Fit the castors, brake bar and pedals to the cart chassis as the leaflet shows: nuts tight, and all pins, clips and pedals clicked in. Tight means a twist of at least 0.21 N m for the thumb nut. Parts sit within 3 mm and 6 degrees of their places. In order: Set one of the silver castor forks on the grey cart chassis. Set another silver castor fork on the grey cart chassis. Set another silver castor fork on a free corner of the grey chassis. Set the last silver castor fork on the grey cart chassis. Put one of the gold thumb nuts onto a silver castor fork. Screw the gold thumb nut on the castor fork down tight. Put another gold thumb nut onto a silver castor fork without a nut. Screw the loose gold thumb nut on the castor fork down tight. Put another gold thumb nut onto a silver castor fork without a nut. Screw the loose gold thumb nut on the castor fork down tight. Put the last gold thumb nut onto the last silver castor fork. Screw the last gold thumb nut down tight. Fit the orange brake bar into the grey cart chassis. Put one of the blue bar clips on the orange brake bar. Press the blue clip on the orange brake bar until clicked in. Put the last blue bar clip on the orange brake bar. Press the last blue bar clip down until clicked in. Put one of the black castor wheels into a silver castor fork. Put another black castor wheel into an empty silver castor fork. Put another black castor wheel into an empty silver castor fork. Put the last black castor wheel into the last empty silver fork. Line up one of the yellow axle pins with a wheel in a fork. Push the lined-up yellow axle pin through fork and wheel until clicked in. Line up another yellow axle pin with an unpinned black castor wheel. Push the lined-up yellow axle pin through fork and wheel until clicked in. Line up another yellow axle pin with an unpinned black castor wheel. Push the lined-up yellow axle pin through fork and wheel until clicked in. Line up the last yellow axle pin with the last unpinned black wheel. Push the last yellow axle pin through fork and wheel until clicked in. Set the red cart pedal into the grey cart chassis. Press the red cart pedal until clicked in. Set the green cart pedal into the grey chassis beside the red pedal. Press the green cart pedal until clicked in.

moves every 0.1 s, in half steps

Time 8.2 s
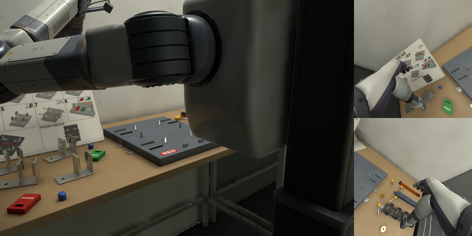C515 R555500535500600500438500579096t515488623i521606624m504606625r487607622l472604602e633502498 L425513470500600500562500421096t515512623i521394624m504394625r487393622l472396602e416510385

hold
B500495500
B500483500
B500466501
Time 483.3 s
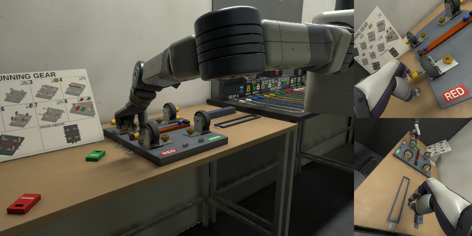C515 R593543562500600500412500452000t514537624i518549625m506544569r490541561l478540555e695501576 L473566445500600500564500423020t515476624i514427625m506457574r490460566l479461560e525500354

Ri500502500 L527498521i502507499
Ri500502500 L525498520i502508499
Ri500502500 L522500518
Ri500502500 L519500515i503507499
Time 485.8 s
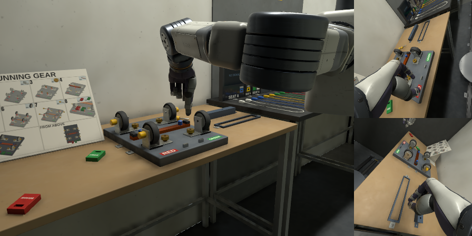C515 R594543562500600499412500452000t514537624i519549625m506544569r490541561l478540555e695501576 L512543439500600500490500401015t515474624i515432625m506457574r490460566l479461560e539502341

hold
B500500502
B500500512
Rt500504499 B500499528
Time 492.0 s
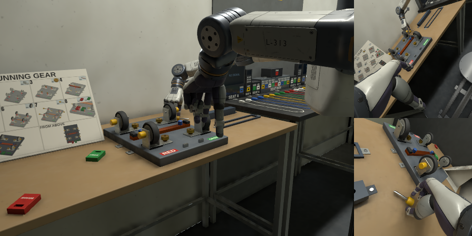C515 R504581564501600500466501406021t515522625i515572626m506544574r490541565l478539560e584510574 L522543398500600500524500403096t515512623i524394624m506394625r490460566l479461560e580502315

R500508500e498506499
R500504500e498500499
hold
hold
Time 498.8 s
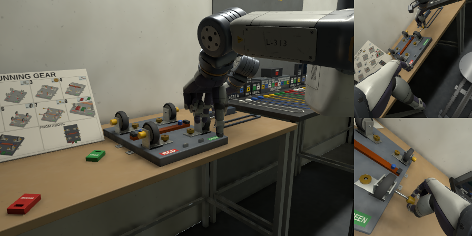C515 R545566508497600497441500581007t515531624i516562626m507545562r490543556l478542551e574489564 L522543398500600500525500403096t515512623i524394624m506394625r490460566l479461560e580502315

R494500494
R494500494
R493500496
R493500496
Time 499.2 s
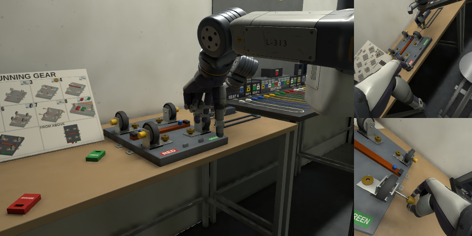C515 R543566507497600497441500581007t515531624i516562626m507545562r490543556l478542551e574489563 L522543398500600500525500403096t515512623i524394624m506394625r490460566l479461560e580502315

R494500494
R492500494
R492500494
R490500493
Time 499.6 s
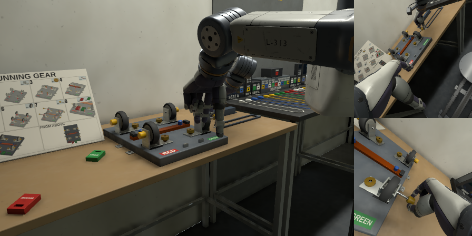C515 R542566506497600497441500581007t515531624i516562626m507545562r490543556l478542551e572489562 L522543398500600500525500403096t515512623i524394624m506394625r490460566l479461560e580502315

R494500494
hold
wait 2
Rt503518494i503482493
R496498498t504527490i505474489e497492494
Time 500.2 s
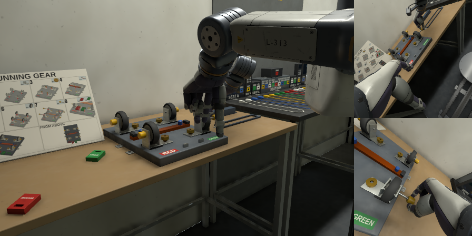C515 R541566505497600497441500581007t515531624i516562625m507545562r490543556l478542551e572489562 L522543398500600500525500403096t515512623i524394624m506394625r490460566l479461560e580502315

R494498494t504528489i505473488
R490498493
R490502493i505473488
R489500492
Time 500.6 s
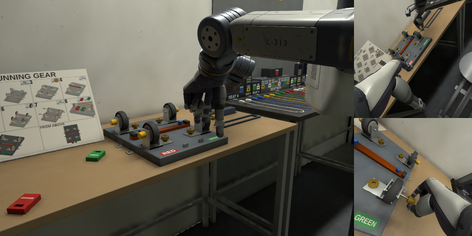C515 R540566504497600497441500581007t515532624i515561625m507545562r490543556l478542551e571488560 L522543398500600500525500403096t515512623i524394624m506394625r490460566l479461560e580502315

R489500492
R500500500500500500500
hold
hold
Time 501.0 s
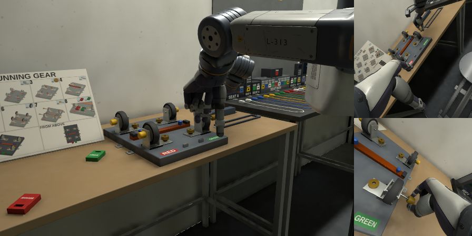C515 R540566504497600497441500581007t515532624i516562625m507545562r490543556l478542551e570488560 L523543399500600500524500403096t515512623i524394624m506394625r490460566l479461560e581502315

hold
L499500502
hold
hold
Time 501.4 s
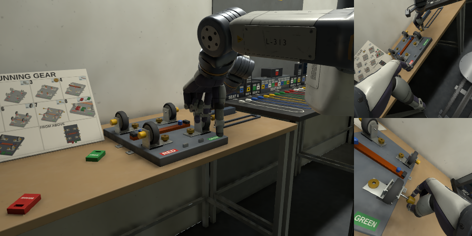C515 R540566504497600497441500581007t516532624i516561625m507545562r490543556l478542551e570488560 L522543399500600500525500403096t515512623i524394624m506394625r490460566l479461560e580502315

hold
hold
hold
hold
hold
hold
hold
hold
hold
hold
hold
hold
hold
Rt505528489
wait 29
R498498499
R500498500
R498498499
R495498497
R489498494
R489500492t506528488
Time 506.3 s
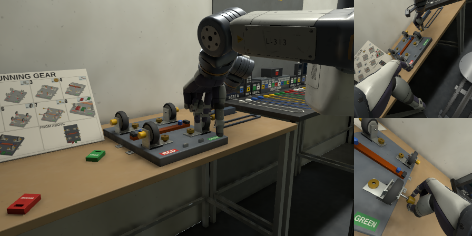C515 R540566504497600498441500581007t515532624i516562625m507545562r490543556l478542551e570488560 L522543399500600500524500403096t515512623i524394624m506394625r490460566l479461560e580502315

R488500489
R498500499500500500500
R502498501
hold
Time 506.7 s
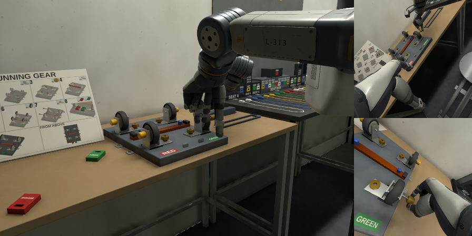C515 R539566503497600498441500581006t517532624i517561626m507545562r490543556l478542551e570489560 L522543398500600500525500403096t515512623i524394624m506394625r490460566l479461560e580502315

hold
R501500503
L499500502
hold
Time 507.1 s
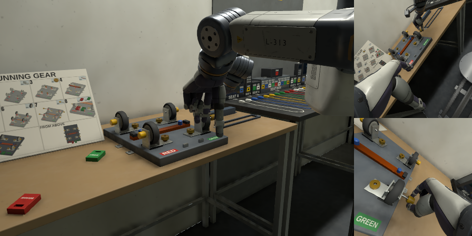C515 R539566503497600498441500581006t517532624i517561626m507545562r490543556l478542551e570488560 L522543399500600500525500403096t515512623i524394624m506394625r490460566l479461560e580502315

hold
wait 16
R500502500499500502500t502514496i501485495
R499502497t500499500i500499500
Rt500498500i500502500
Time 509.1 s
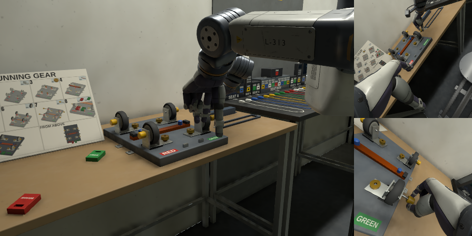C515 R539566503497600497441500581008t517530624i516562626m507545562r490543556l478542551e570489560 L522543399500600500524500403096t515512623i524394624m506394625r490460566l479461560e580502315

R500500500t500497500i500504500
R508500506t500494500i500507500m500499503r500499502l500499501
R518500512t499494500i499507500m500499506r500497503l501497503
R526500516t499496500i499504500r500498506l500499504
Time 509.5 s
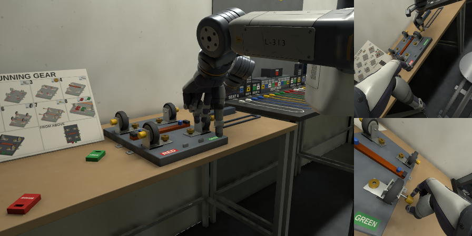C515 R540566504497600497441500581017t516525624i516569626m507544565r490542557l478540552e571489561 L522543399500600500524500403096t515512623i524394624m506394625r490460566l479461560e580502315

R527500512503498499500t499499500m499500506r500499504l500499503
R524500497504498497500i499499500m499500506r500500503l500501504
R521502482505496496500m500500502r500500502l501499504
R513502480m500500502r500500502l501499504
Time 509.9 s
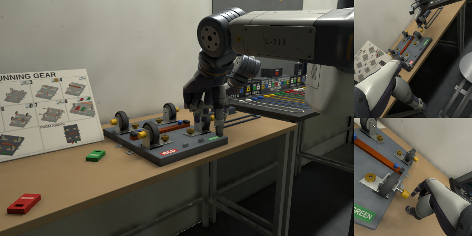C515 R545566504498600499440499580018t515524624i515570626m506544572r490540562l478540557e571489561 L522543399500600500525500403096t515512623i524394624m506394625r490460566l479461560e580502315

R508502486502498496500m500500502r500500502
R503500495m500500502r500500502
Rm500500502r500500502
Rr500500502
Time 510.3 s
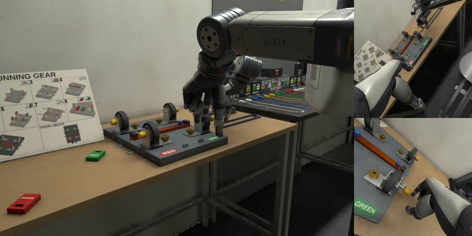C515 R546567503500600500439500579018t515524625i515569626m506544574r490540565l479539559e569489559 L522543399500600500525500403096t515512623i524394624m506394625r490460566l479461560e580502315

hold
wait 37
R499500497
R494500494
R490500493
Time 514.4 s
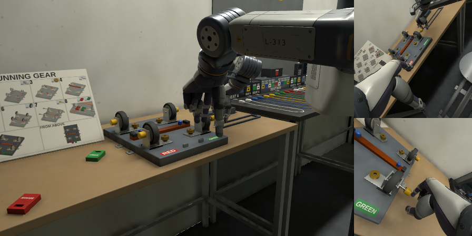C515 R546567502499600500439500579018t515524625i515569626m506544574r490540566l479539559e569489559 L522543399500600500525500403096t515512623i524394624m506394625r490460566l479461560e580502315

R489500492
R491500491
R490500493
R489500492e493494487
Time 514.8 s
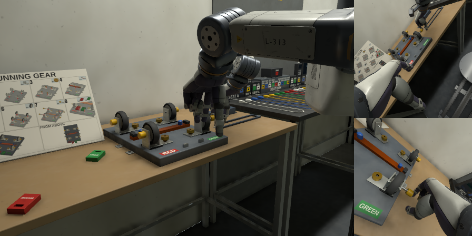C515 R544567501500600500440500580018t515524625i514570626m506544574r490540566l479539559e568490557 L522543399500600500524500403096t515512623i524394624m506394625r490460566l479461560e580502315

R487500491500500500500i501499499
R484498487
R482498486i502497499
R482498483
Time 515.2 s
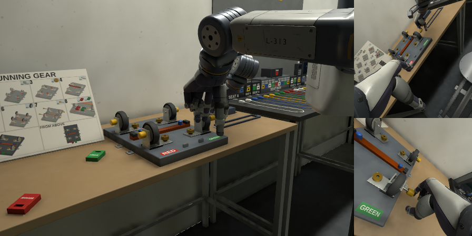C515 R543567500500600501441500581019t515524625i514572625m506544574r490540566l479539559e567489556 L523543399500600500524500403096t515512623i524394624m506394625r490460566l479461560e580502315

R478498482i502495500
R475498480i502494500
R473498479
R496500495500498500500i503492499
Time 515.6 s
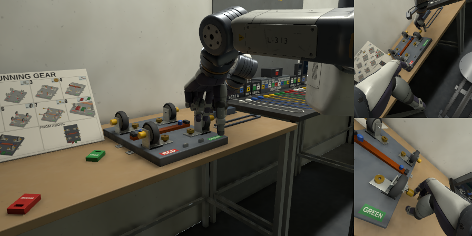C515 R542566499500600500441500581019t515524624i514571626m506544574r490540566l479539559e566489554 L523543399500600500524500403096t515512623i524394624m506394625r490460566l479461560e580502315

hold
Ri503494499 L496502498
R502500501500496500500i501496500
hold
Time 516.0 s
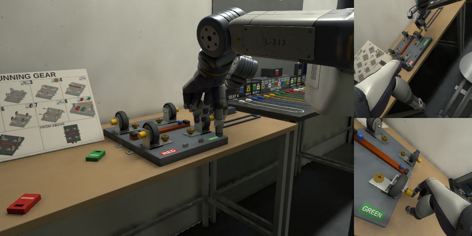C515 R543567500500600501441500580016t515524625i517566625m506544574r490540566l479539559e566489555 L522543399500600500525500403096t515512623i524394624m506394625r490460566l479461560e580502315

Ri500498500
Ri499500500
R498500499499498502500i499501500
R494498494499496502500i499501500
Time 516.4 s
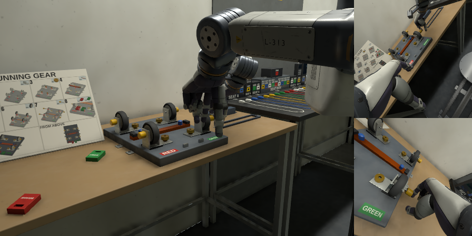C515 R542567500500600500440500580016t515524625i516566625m506544574r490540566l479539559e566489555 L522543399500600500525500403096t515512623i524394624m506394625r490460566l479461560e580502315

R490498493497494501500i500502500
R490498493i500502500
Ri500502500
hold
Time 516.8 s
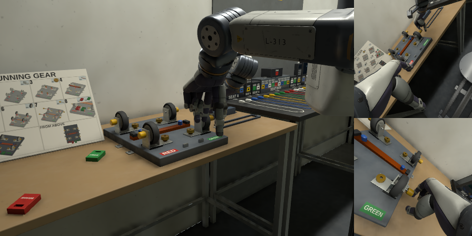C515 R542566499500600499439500579017t515524625i514569625m506544574r490540566l479539559e567489556 L522543399500600500524500403096t515512623i524394624m506394625r490460566l479461560e580502315

Ri501501500
hold
hold
R487500491
R482500486
